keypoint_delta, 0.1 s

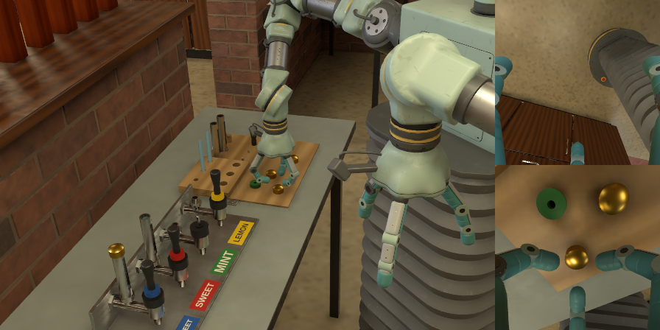R 27 817 1293, 0 100 0, 99 0 17, 42, tips 0 -29 132, 25 15 133, -25 14 133. L 178 496 622, 0 100 0, -50 0 87, 142, tips 0 82 147, 71 -41 147, -71 -41 147. Base. Camera 849, -3 51 86, 100 6 0

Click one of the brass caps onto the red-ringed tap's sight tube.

R500507499495501499504501501t500500500i500500501m500500501 L500500500 B500500500
